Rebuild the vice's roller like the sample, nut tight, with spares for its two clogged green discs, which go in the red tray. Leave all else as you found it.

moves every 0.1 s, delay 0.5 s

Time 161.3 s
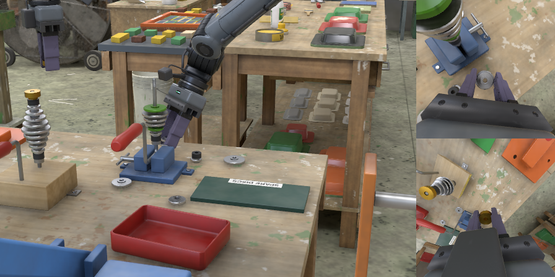C519 R417571574500600500453500588027e370469618 L476619587457587475450500586039e543517545

L500500501
hold
hold
hold
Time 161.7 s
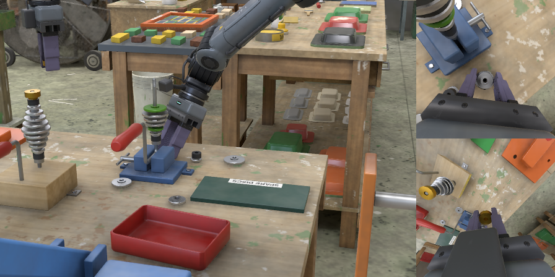C519 R417571574500600500453500588027e370469618 L476624587457587475450500586039e545521546

L502494501
L505486502
L510474501
L513464499500500500509
L513457494
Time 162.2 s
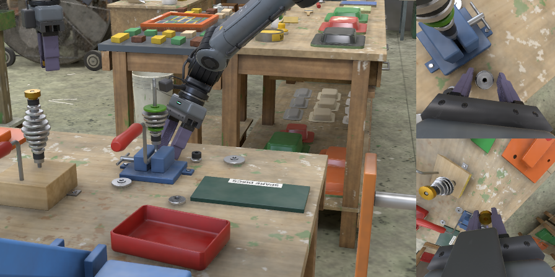C519 R417571574500600500453500588027e370469618 L476624587457587475450500586053e545521546

L510454488
L505456480
L499460474
L490468468
